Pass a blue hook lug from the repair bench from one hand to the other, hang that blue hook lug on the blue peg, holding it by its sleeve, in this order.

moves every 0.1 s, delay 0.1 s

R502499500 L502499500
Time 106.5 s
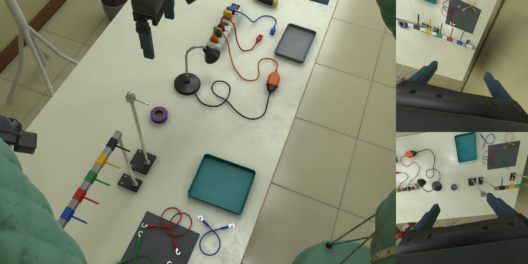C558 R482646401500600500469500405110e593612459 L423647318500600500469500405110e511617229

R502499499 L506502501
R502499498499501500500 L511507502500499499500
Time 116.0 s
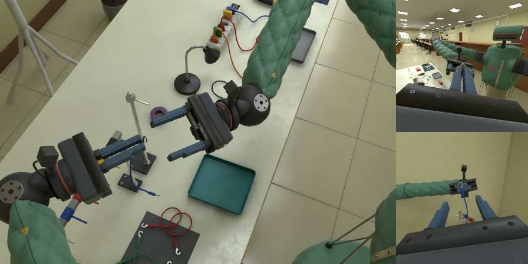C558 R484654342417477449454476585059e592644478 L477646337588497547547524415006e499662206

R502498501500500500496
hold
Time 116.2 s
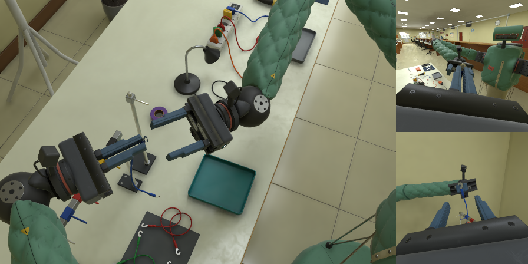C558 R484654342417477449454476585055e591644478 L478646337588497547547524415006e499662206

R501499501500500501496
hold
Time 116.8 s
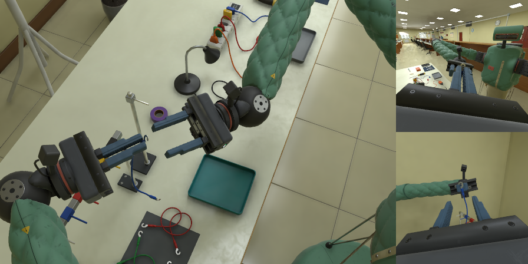C558 R484654342417477449454476585043e591645478 L478646337588497547547524415006e499662206

R501498500500500500496
L501499500
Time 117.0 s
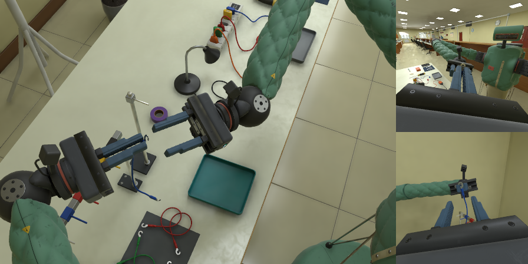C558 R484654342417477449454476585039e591645478 L478646338588497547547524415006e499662206

R502498500500500500496
hold
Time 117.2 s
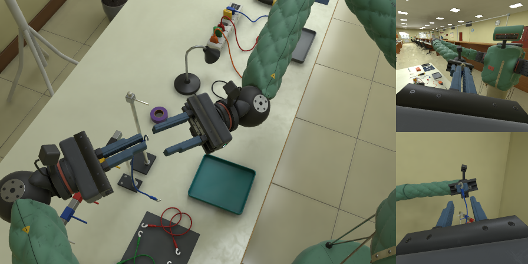C558 R484654342417477449454476585035e591644478 L478646337588497547547524415006e499662206

R502498501500500500496
hold
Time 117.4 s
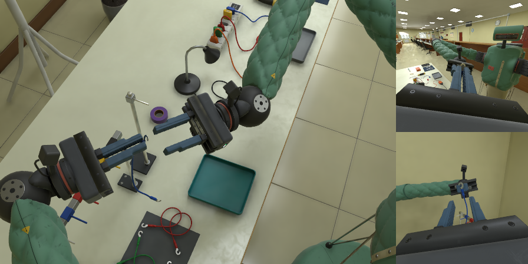C558 R484654342417477449454476585031e591644478 L478646337588497547547524415006e499662206

R501499500500500500496
hold
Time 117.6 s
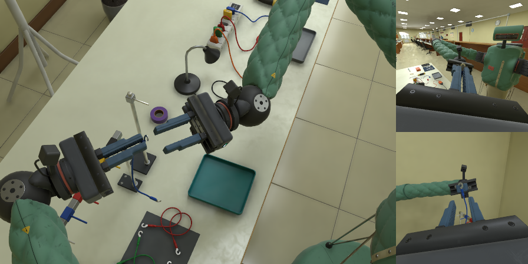C558 R484654342417478449454476585027e592644478 L478646337588497547547524415006e499662206

R501498500500500501497
R498497499
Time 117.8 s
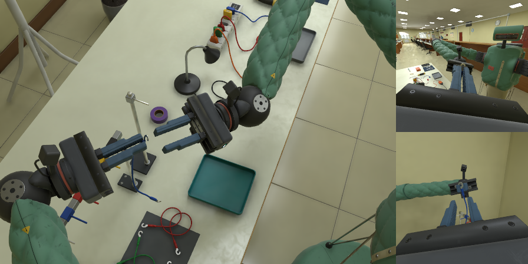C558 R484654342417478449454476585024e591644478 L478646337588497547547524415006e499662206

R493497497
R488496494
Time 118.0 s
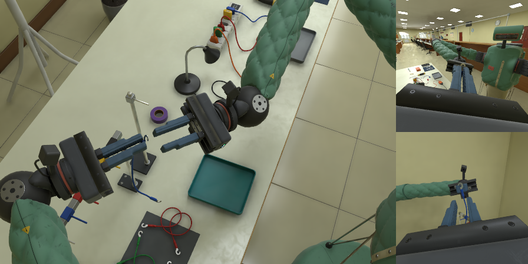C558 R482653342417477449454476585024e591645477 L478646337588497547547524415006e499662206

R485495493e485500490
R486495493
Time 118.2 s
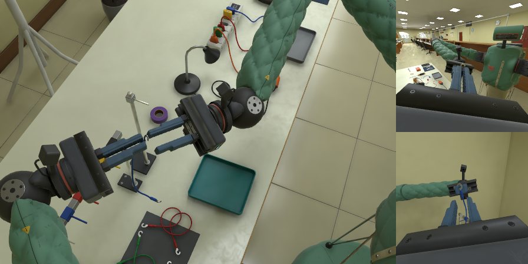C558 R479653340417477449454476585024e589645476 L478646337588497547547524415006e499662206

R490495493
R493496495
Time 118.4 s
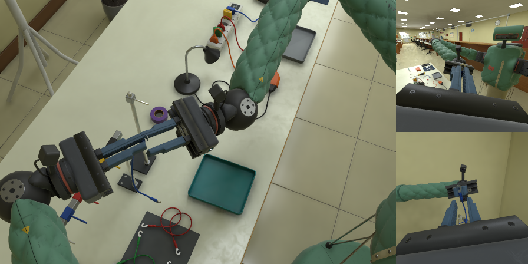C558 R476652339417477449454476585024e586643474 L477646337588497547547524415006e499662206

R497496497
R499497499
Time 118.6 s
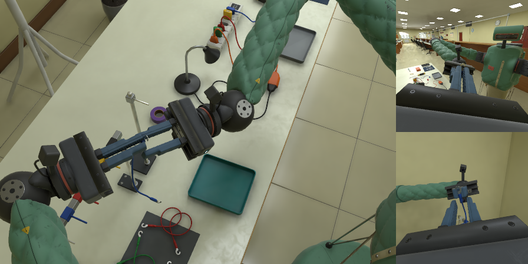C558 R474652337417477449454476585024e585643472 L478646337588497547547524415006e499662206

hold
hold
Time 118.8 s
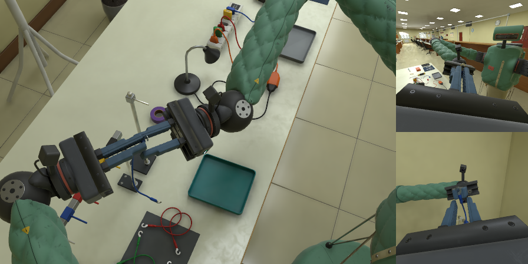C558 R474651337417477449454476585024e584642472 L478646337588497547547524415006e499662206

R502499501500500500496
hold
hold
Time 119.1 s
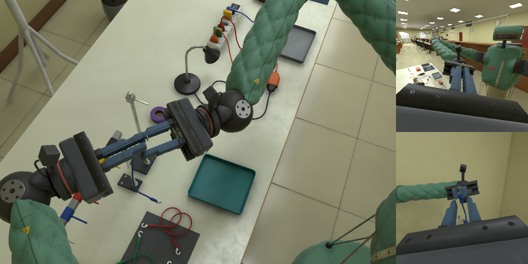C558 R474652337417477449454476585024e584642472 L478646337588497547547524415006e499662206

R502498501500500500496
hold
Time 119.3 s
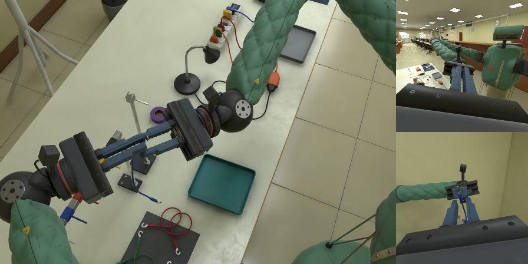C558 R474652337417477449454476585016e584643472 L478646337588497547547524415006e499662206

R502498501500500500496
hold
